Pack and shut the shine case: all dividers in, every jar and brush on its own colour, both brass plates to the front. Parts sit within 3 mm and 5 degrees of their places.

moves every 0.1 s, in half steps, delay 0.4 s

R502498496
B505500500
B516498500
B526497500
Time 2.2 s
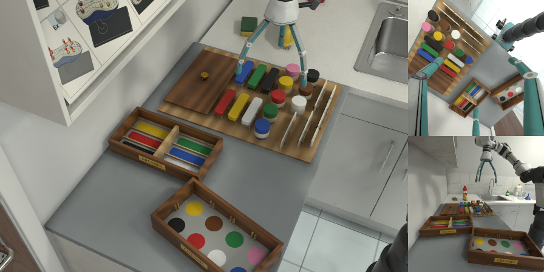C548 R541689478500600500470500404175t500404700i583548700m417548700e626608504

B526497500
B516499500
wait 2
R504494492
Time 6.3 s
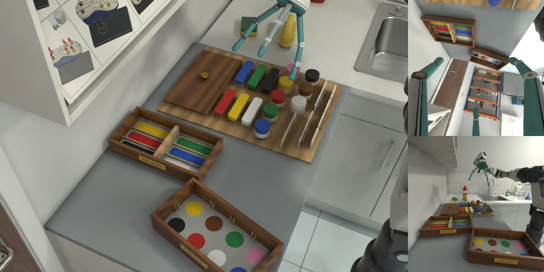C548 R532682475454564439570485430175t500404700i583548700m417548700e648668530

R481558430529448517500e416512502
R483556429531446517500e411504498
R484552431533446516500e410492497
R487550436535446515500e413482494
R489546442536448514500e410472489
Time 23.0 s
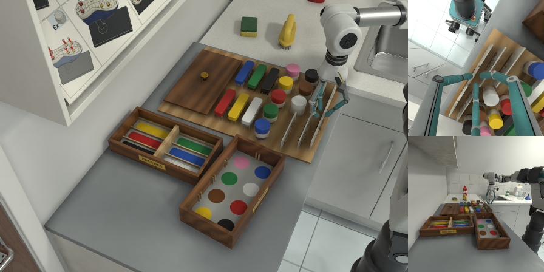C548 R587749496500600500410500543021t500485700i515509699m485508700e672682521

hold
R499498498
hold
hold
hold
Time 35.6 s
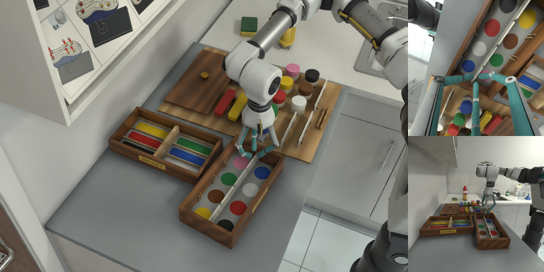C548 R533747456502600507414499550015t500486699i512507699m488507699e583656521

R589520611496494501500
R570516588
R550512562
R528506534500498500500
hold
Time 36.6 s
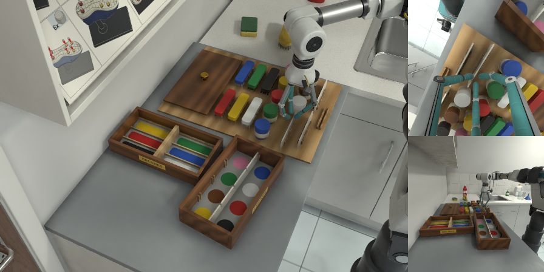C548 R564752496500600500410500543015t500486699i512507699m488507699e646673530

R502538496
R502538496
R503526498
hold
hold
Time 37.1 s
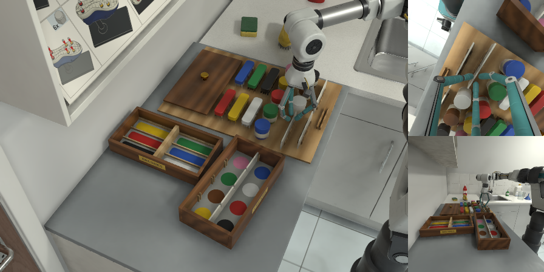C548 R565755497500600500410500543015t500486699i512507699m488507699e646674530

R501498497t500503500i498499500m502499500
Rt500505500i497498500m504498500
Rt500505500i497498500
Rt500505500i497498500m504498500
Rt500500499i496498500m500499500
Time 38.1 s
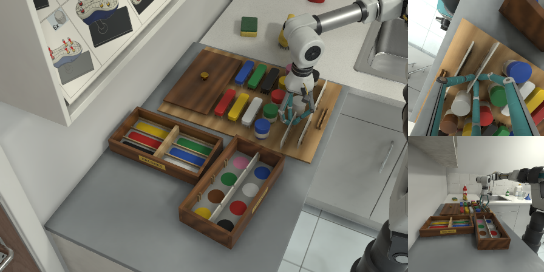C548 R565760497500600500410500543007t500490700i508505700m491505700e645674531

Rt500515495i484490491m518489492
Rt500516494i481488490m519489491
hold
hold
R502478496
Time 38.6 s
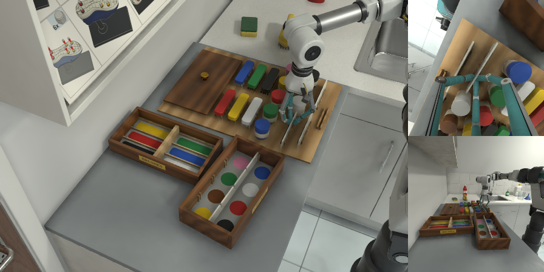C548 R565760497500600500410500543002t500490699i504503699m494503698e645674531

R501458494500502500500
R494434485500512500500
R484422470500526500500
R469424448501544502500
R459432431501560502500
R454448420501572502500e414458506
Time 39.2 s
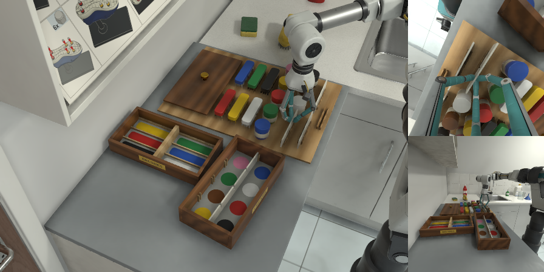C548 R565756496500600500410500544000t500491699i503503699m495503698e646674530

R451464415499578503500
R450478413501580504500
R450488413501580504500
R450492413499580506500
R451494412499580506500
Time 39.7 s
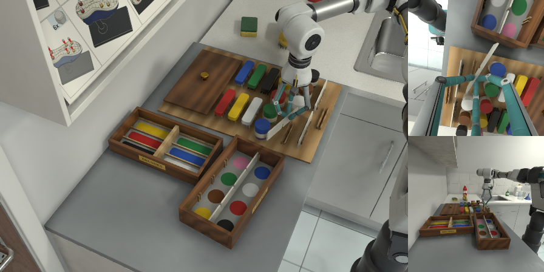C548 R557743485499600501432499573000t500491699i503503699m495503698e634669532

R451496412499580506500e396468477
R450496410497578507500e396470470
R450498413497578507500e400468465
R451500415497578507500
R455500421497574507500
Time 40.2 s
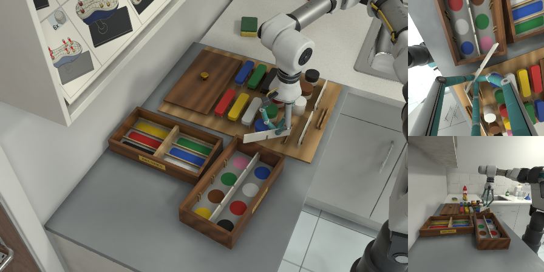C548 R547741468497600503482497598000t500491699i503503699m495503698e611660531

R460502428497566507500
R470502443498550504500
R479502459498536504500
R490500475
R496500488499510503500
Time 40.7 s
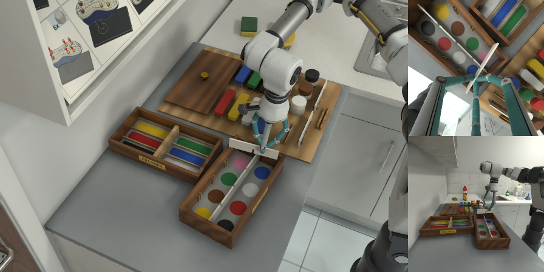C548 R536741451495600504535498594000t500491699i503503699m495503698e588653523

hold
hold
hold
hold
R502502499499498503500
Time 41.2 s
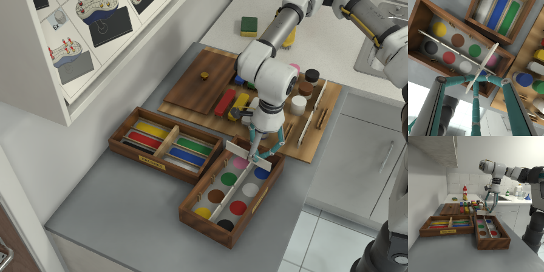C548 R532741445493600504554500584000t500491699i503503699m495503698e579652518

R502508499499496506500
R503514501499496506500e516504513
R504518499499498506500
R505520497
R507520493498500501500
R504520495498500497500
R501520497495500493500
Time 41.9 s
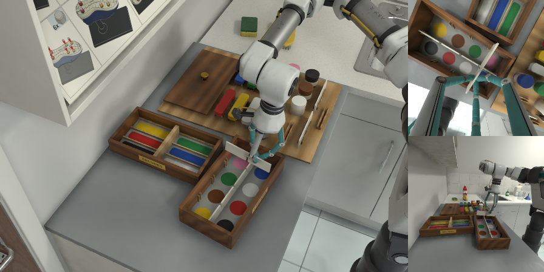C548 R532743445491600504553501585000t500491699i503503699m495503698e580653518

R497522499493500490500
R497520499493500490500
hold
hold
R501500497499500498500
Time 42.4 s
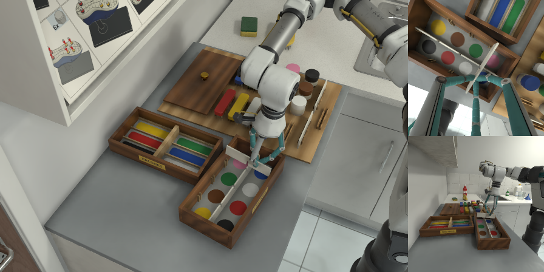C548 R533747445491600502552503585000t500491699i503503699m495503698e580655519

hold
hold
hold
R503508498
R503518498
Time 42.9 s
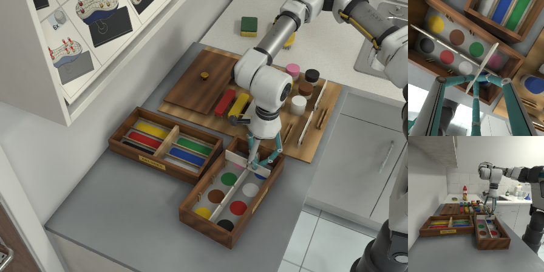C548 R532750445496600499552503585000t500491699i503503699m495503698e580657519

R503534498
R501542497
R501544497
R501538497t500511496i486491493m513492494
R502526499t500504499i495497498m505497498
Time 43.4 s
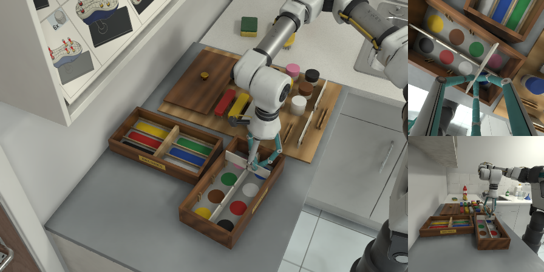C548 R532752445496600499553503585000t500491699i503503699m495503698e579658519

Rt500499500i501500500m499500500
R501504497t500499500i501501500m499501500
Rt500498500i502501500m499501500
R501500497t500498500i502501500m498501500
Rt500498500i502501500
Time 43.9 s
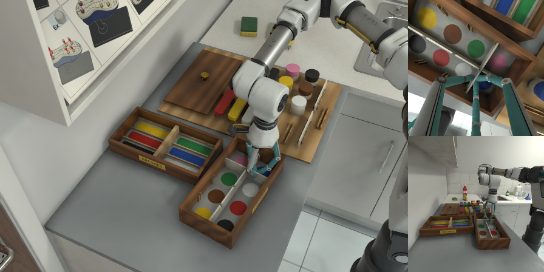C548 R532760445496600499553503585001t500491699i503503699m495503698e578662519

hold
Rt500501500i504501500m499501500
Rt500501500i505502500m498501501
Rt500499500m497501501
hold
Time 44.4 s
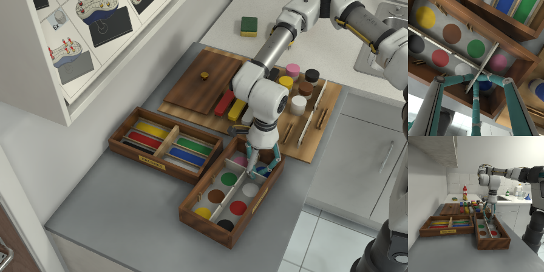C548 R532761445496600499553503585008t500487699i506505699m492505698e578662519

hold
hold
R501478497i502500501
R502458499500502500500m498501500e512478504
R511432505500510500500e530466511
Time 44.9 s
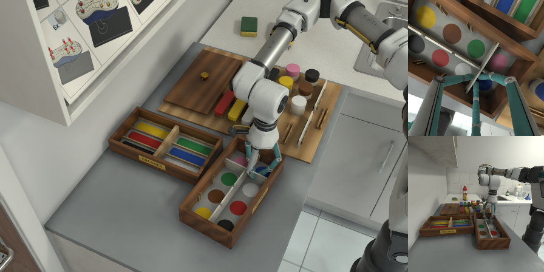C548 R532760445496600499552503585013t500486699i510507699m490506699e578662519

R521418517500520500500e547464519
R541434535499540498500e573478532
R558456552499558498500
R570482563499572496500
R575494570499578496500
R578500570499580496500
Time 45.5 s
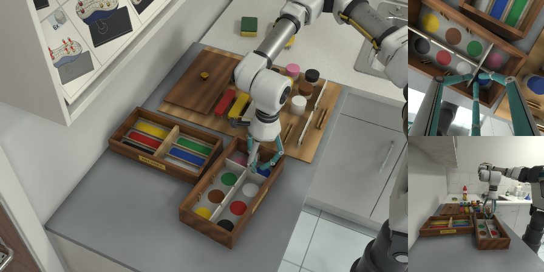C548 R533752446496600499556503583015t500486699i512507700m488507699e581658520

R578502570499580498500
R578508570501580497500e632530526
R577512569501580497500
R577516569501580497500
R575518567499580496500
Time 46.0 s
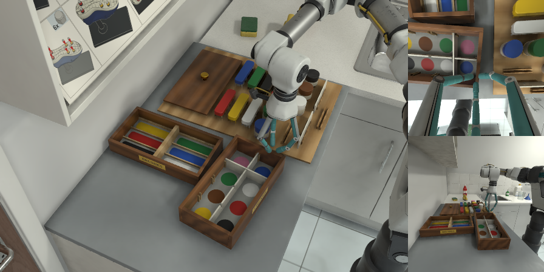C548 R547747459497600499588503547015t500486699i512507700m488507699e602659529

R570518563501574497500
R563514556501566497500
R550510544501550497500
R536506531501536497500
R521504517502522499500
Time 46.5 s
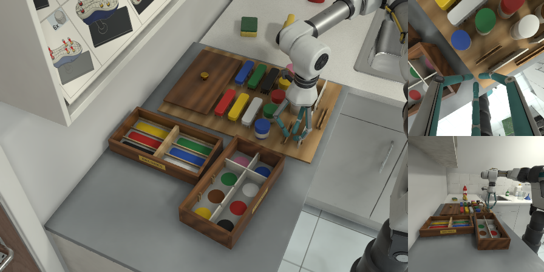C548 R562750474498600499600502492015t500486699i512507700m488507699e630666532

hold
hold
hold
hold
R501514497
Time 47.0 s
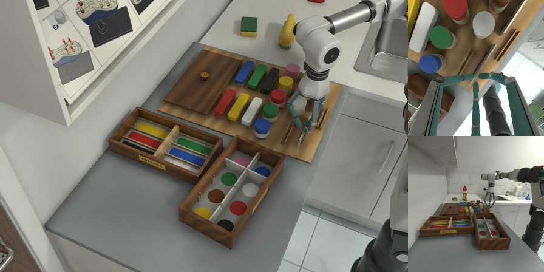C548 R572752484500600499591500458015t500486699i512507700m488507699e647672530

R499528496
R499538496
R499536496
R501524497
R502512496
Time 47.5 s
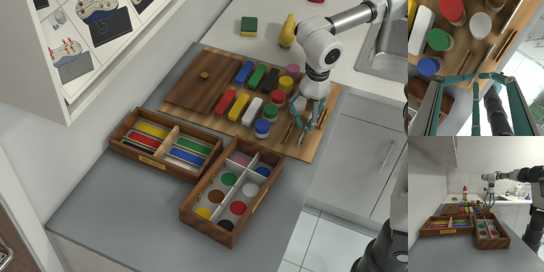C548 R573754484500600500590500456015t500486699i512507700m488507699e648673530

hold
Rt500502501i497498500m502499501
Rt500504501i495497500m503498501
Rt500504500i495497500m504498500
Rt500506500i495497500m505497500
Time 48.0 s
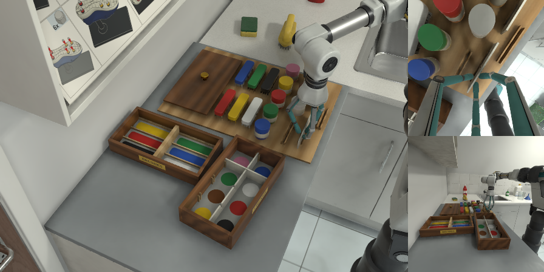C548 R572760484500600500590500456015t500486699i512507700m488507699e646673530

Rt500501500i499499500m505497500
Rm505497500
Rt500503499i497498499m502498499
Rt500510497i489494496m508495496
Rt500516494i482489492m515490492
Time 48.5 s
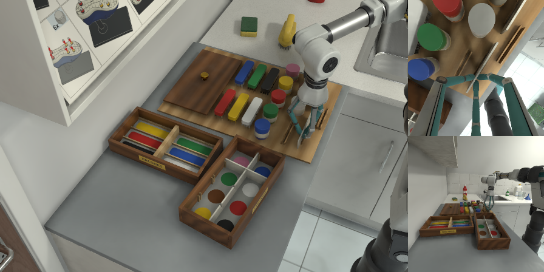C548 R573760484500600500590500456006t500490700i507505700m492505700e646673530

Rt500519492i479487489m520487489
hold
hold
R501478497
R498458494500498500500
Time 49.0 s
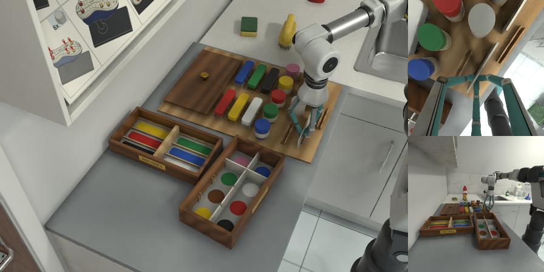C548 R573760484500600500590500456000t500492700i504504699m495504699e646673530

R486434480500488500500
R469422458500476500500
R442424426503458501500e390450513
R418432399504442502500
R403448380504432502500
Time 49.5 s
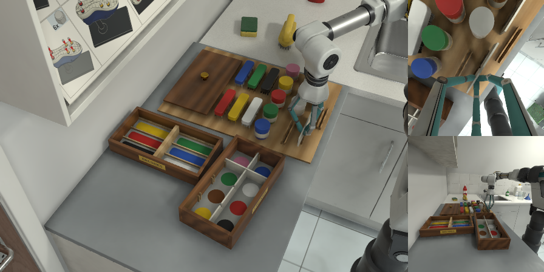C548 R572756484500600500590500457000t500492699i504504699m496504699e647673530

R396462370504426502500
R393478367504422502500e296440451
R394488364504422502500e308448436
R393492363504422502500
R393496363502422503500
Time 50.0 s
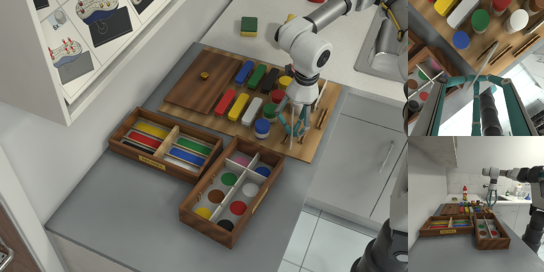C548 R558743467498600502599502490000t500492699i504504699m496504699e621662532

R391498364504420502500
R392500365504422502500e362494396
R400500372504426502500e381496395
R412502386504434502500e404500403
R431502411502448503500
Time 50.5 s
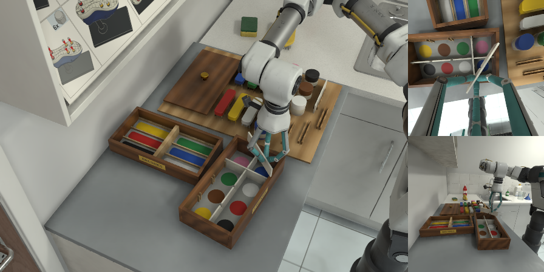C548 R535741440497600504590501544000t500492699i504504699m496504699e579651517

R451502436502462503500
R472500463
hold
R497498492
hold
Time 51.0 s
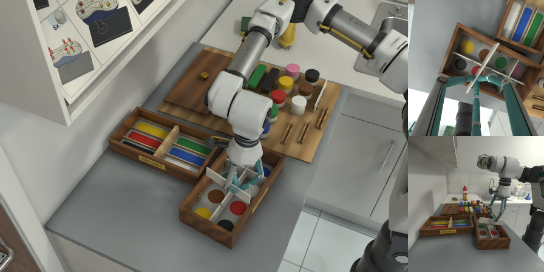C548 R516741417495600505559499580000t500492699i504504699m496504699e553650496

hold
R501504497498498504500
R502510499496496505500
R503516498
R505520497
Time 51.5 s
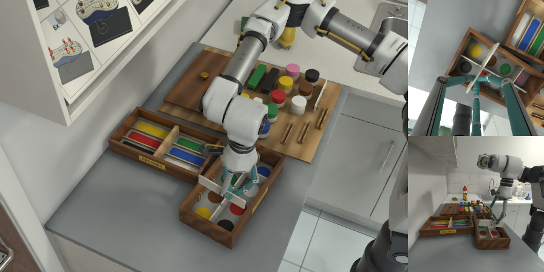C548 R513741414493600504554500584000t500493699i504504699m496504699e550651492

R507520495
R505520494
R504520495498500497500
R501520497495498493500
R498520501493500490500
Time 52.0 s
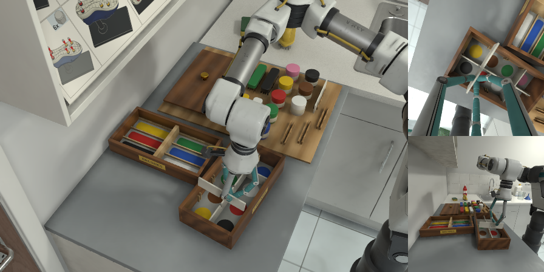C548 R513744414491600503553503585000t500493699i504504699m496504699e551652493

R498518501493500490500
R499512498
hold
hold
hold
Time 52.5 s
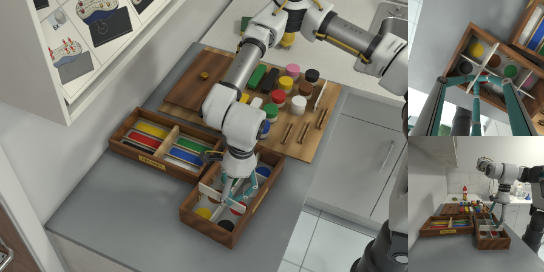C548 R513749414495600500552503585000t500493699i504504699m496504699e550656493

R502498499
hold
R502504499
R502512499
R502526499500502500500
R501538497
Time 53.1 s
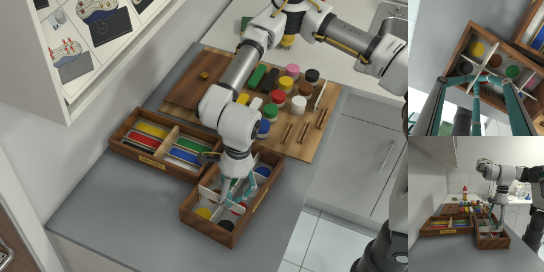C548 R513750414497600498553503585000t500493699i504504699m496504699e550658494

R501544497
R501542497
R502534499t500509497i490493496m510494496
Rt500499500i499500500m500499500
Ri501500500m499500500
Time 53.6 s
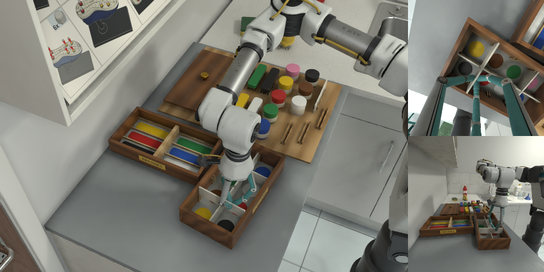C548 R513754414497600498553503585000t500493699i504504699m496504699e550660494

Rt500499500i501501500m499501500
Rt500499500i502501500m499501500
Rt500498500i502501500m498501500
Rt500495500i506502500m495502500
Rt500496500m495501500
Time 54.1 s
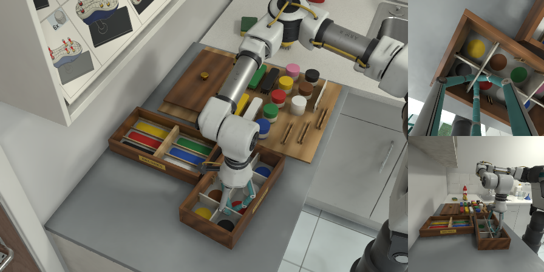C548 R513760415497600498553503585004t500490700i505505700m494505700e549663494

Rt500499500i504501500
hold
Ri501499500m498500500
hold
hold
R502480496m497500500
